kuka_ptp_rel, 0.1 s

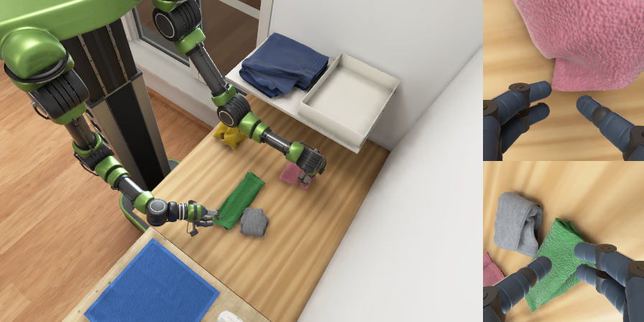R joints 0 -14 107 71 -51 104, 498 -80 88, 41 45 -79, -53 -59 -61, 21, tips 0 -20 146, 12 18 146, -12 19 146. L joints 3 34 58 -39 -83 -103, 682 326 81, 0 1 -100, 20 98 1, 24, tips 0 21 145, 12 -20 146, -12 -20 147. Torso joints 672. Base. Camera 809 -376 1241, -30 43 -85, 77 64 5

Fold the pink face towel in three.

L: PTP_REL {A1 0.12, A2 0.04, A3 -0.38, A4 -0.01, A5 0.33, A6 0.12}
